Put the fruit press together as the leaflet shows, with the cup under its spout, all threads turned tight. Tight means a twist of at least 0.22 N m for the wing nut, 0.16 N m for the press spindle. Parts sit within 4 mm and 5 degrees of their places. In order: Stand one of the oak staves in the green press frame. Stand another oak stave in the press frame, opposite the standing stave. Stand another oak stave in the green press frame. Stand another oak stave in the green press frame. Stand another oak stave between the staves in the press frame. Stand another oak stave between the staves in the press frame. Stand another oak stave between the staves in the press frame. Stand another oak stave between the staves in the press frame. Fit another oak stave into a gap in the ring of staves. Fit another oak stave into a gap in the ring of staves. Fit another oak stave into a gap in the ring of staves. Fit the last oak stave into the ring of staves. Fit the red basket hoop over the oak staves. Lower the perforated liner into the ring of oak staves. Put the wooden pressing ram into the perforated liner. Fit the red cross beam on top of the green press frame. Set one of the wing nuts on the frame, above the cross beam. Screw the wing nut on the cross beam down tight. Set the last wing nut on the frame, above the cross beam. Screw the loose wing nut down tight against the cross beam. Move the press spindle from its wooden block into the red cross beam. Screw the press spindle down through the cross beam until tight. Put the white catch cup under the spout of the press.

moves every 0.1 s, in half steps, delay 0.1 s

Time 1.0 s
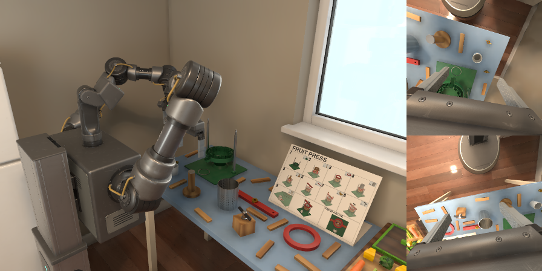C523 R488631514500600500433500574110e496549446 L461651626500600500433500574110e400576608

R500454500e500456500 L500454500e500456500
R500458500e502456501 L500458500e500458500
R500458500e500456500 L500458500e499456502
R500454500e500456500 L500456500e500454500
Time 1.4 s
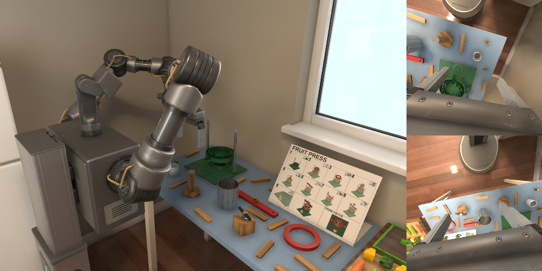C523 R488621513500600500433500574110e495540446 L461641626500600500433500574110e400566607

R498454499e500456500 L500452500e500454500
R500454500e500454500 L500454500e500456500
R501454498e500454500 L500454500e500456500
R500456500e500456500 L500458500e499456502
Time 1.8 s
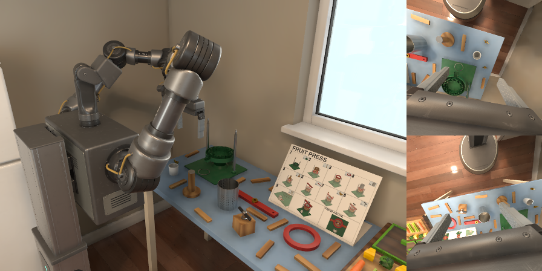C523 R488611513500600500433500574110e495529446 L461631626500600500433500574110e400555607

R500456500e502456501 L500456500e500456500
R500456500e500456500 L498456499e500456500
R500456500e500456500 L500454500e500456500
R500456500e500456500 L500456500e500456500
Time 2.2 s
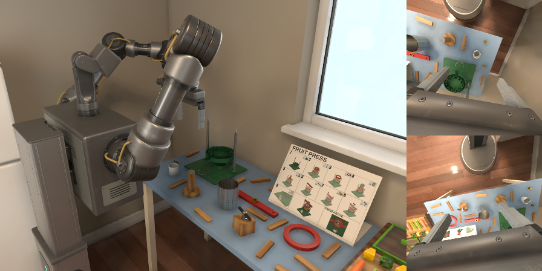C523 R488603513500600500433500574110e495522446 L461623626500600500433500574110e400548607

R498458499e502456501 L500458500e500458500
R500456500e500456500 L500456500e500454500
R500456500e500456500 L500456500e500456500
R500454500e498456499 L500454500e500456500
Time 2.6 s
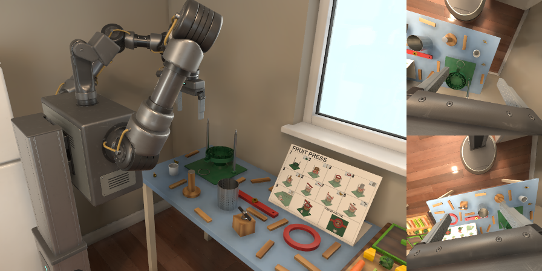C523 R488594513500600500433500574110e495513446 L461614626500600500433500574110e400539607

R500456500e500456500 L498456499e499456502
R500456500e500456500 L498456499e500456500
R498460499e502458501 L500460500e499458502
R500456500e500456500 L500456500e501456498
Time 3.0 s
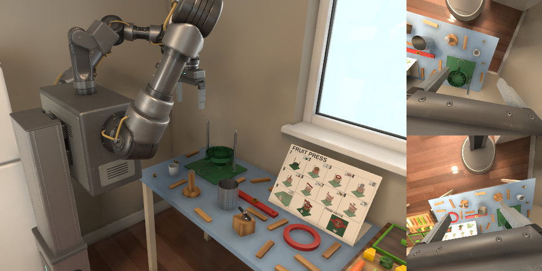C523 R488585514500600500433500574110e495505446 L460605626500600500433500574110e400531607

R500456500e500456500 L501456498e500456500
R501456498e500456500 L501454498e500456500
R499458497e500456500 L500456500e500456500
R500456500e500456500 L500456500e500456500
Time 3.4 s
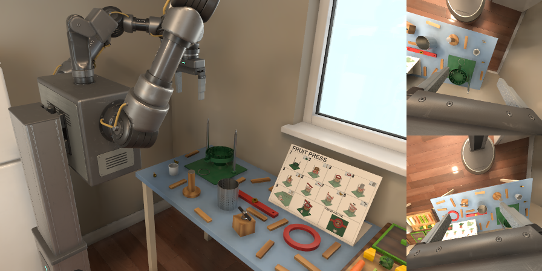C523 R488577513500600500433500574110e495496446 L461597626500600500433500574110e400522607

R500454500e500456500 L500456500e500456500
R500456500e500456500 L500456500e500456500
R500460500e502456501 L500460500e499458502
R500468500e505458503 L500468500e499462506
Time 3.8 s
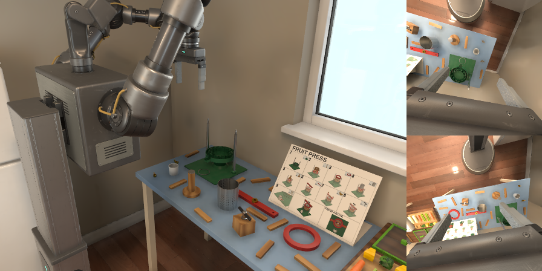C523 R488568513500600500433500574110e495487446 L461588626500600500433500574110e400513607

R500476500e507468504 L498478499e499472506
R500486500e503482502 L500484500e499482502
hold
hold
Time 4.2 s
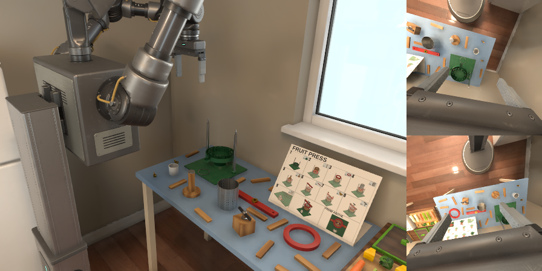C523 R488563513500600500433500574110e496481447 L461583626500600500433500574110e400507608

hold
L498498499
hold
hold
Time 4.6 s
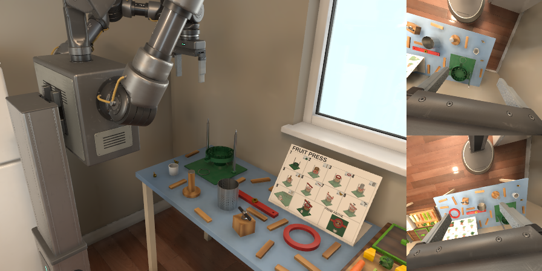C523 R488563513500600500433500574110e496481447 L461582626500600500433500574110e400507608

B503500502
R500498500 B511500508
B523500517
B534501526
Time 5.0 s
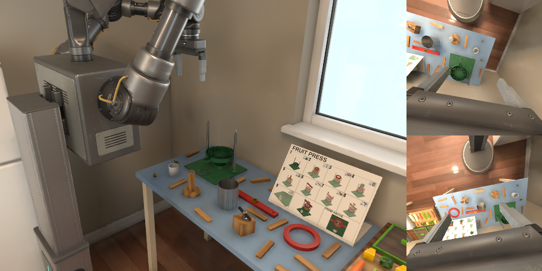C523 R489562517500600501432500573110e500481451 L460582629500600500431500573110e400507611

B545501533
L506508513 B553502538
R502502511 B561502543
L499502504 B565503548
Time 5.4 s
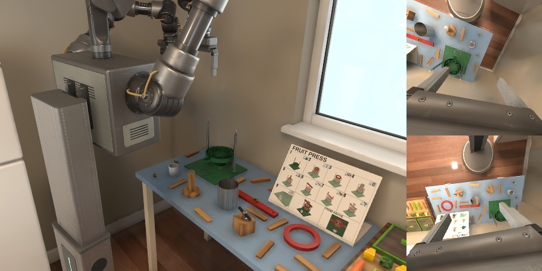C523 R501563542500600500424500565110e517481477 L459583651500600500424500565110e401507625

L496498502 B568503549
B568503550
B567503547
B563503545
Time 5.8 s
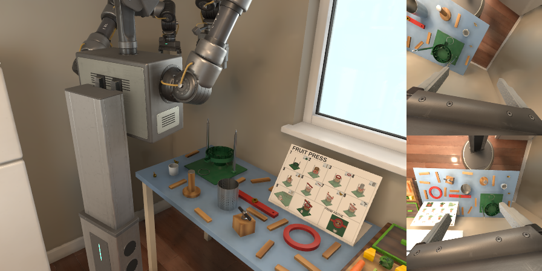C523 R509563573500600500417500555110e532481505 L455582675500600500417500555110e401507640

B558502541
B549502535
B540501529
R497496490 B529501522
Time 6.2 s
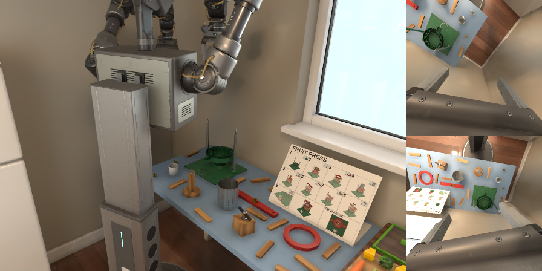C523 R515563604500600500411500545110e546481544 L448583699500600499410500544110e398507659

L498494488 B518501512
R499496488
L501496492
R500498490 L501496492
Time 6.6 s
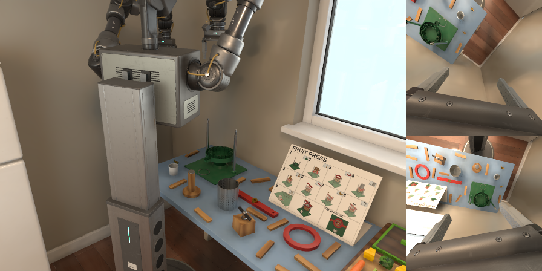C523 R515562609500600500410500543110e548481550 L446583703500600500410500543110e397507662

hold
hold
hold
L510532503502502499496 B500500500
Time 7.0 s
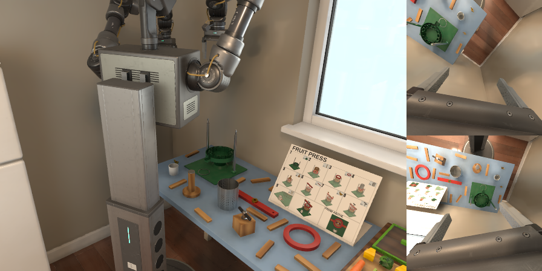C523 R515562608500600500410500543110e548481550 L446582702500600500410500543110e397507662

L518562497505504496491
L525590490506506495500
L528600491507506492494
L532616493507508492500
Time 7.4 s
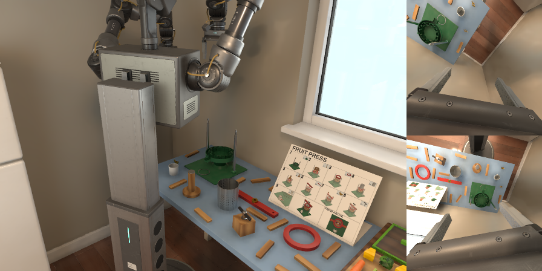C523 R515562608500600500410500543110e548481550 L451598701503600504411501546095e396516668

L535624496507508492494
L538628493508510494500
L537626492509508493495e515590536
L537626489509508493500
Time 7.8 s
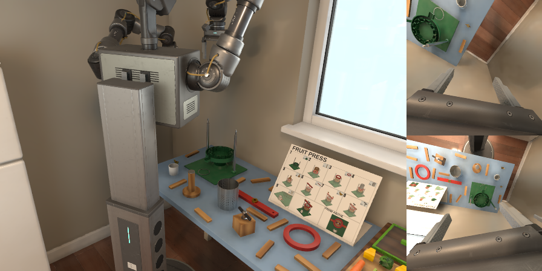C523 R515562609500600500410500543110e548481550 L458623700508599508414502551084e398532676

L535624490509508493494
L537624492509510493500
L535626493509508493494
L537628492509508493500e523614513
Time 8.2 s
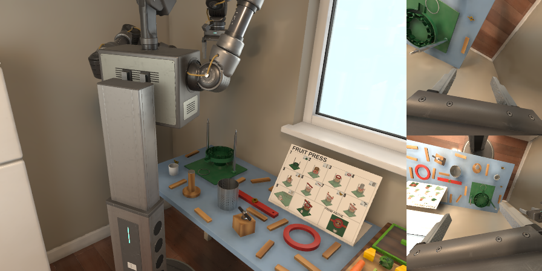C523 R515562608500600500410500543110e548481550 L465648698513598514417503556072e403550680

L537628492509508493494e523616507
L535626493511510494500
L535626493511510494494
L537624492511508494500
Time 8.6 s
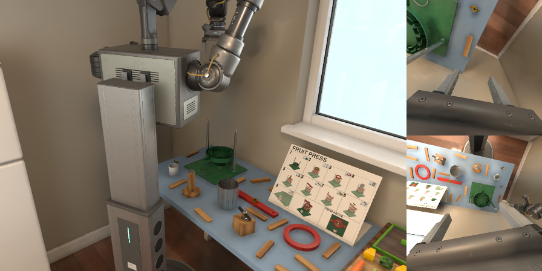C523 R515562609500600500410500543110e548481550 L473674696518597519421502561060e409572680

L537626492511508494494e543598477
L535624493511508494500e541594471
L535624493511508494496e535606463
L532622495511508494500
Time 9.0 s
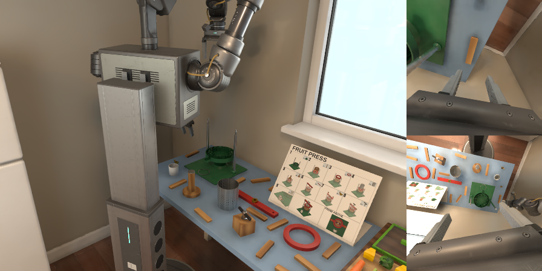C523 R515562608500600500410500543110e548480550 L479696695522595524424501565050e416587677

L526614495509508495500
L516592498
L507568499
L501536502
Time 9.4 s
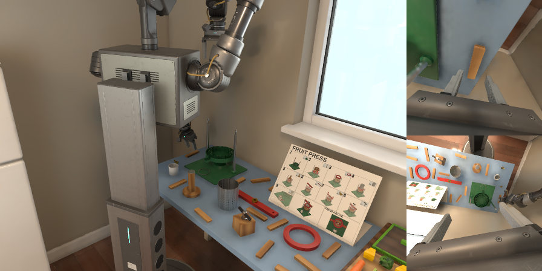C523 R515562608500600500410500543110e548481550 L483718694525593527426500568050e423609666

L501512502
hold
hold
hold
L500510500
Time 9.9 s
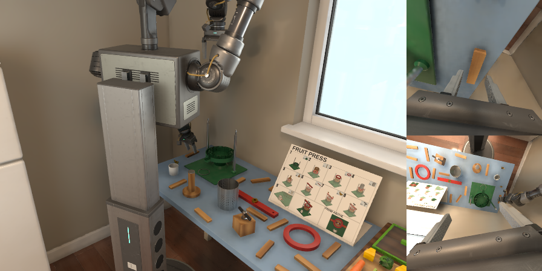C523 R515562608500600500410500543110e548481550 L484720694525593527426500568050e424610665

L500520500502500499500
L500526497
L500522497
L502514499
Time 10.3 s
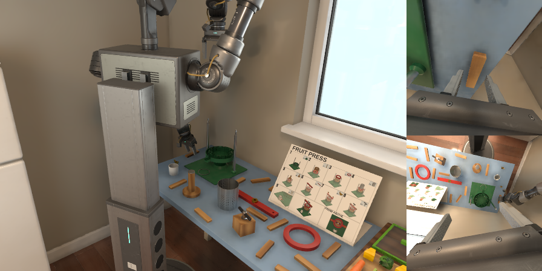C523 R515562608500600500410500543110e548481550 L484724693526593528426500568050e425614662

hold
hold
L498500501500500500460
L498500501500500500460
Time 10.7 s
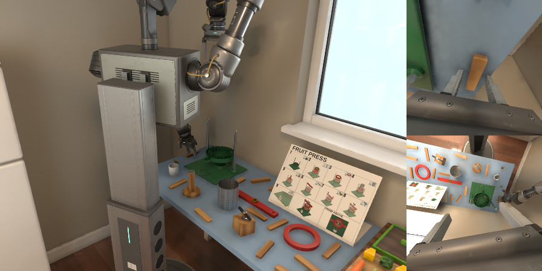C523 R515562608500600500410500543110e548481550 L484725694526593528426500568050e425615661

L498500501500500500460
L499500498500500500460
L500500500500500500468
hold
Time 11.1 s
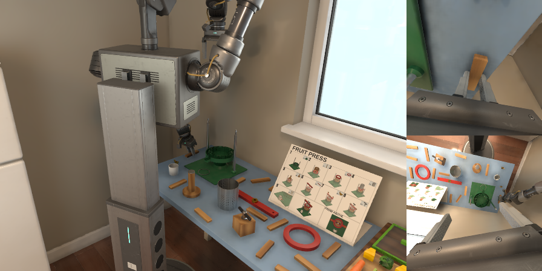C523 R515562608500600500410500543110e548481550 L484725694526593528426500568023e425615661

hold
hold
R497518512502514506495e529516521 L499474498
R496538528505530514486e555538541 L499448498
R496562544506546521500e572554553 L499436496498506497500
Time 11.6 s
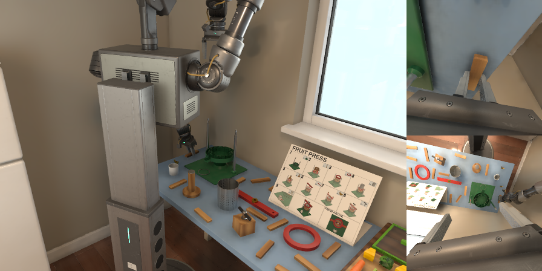C523 R515563609499600501411499546110e550482551 L484724693526593528426500568023e424614662

R497574555505556526485e570562554 L496438488495516494500
R495582559505564532500e571570556 L490424477493530485500
R492584562501566534491e569576553 L484406467493544478500
R491584560500566536500 L484390457494552472500
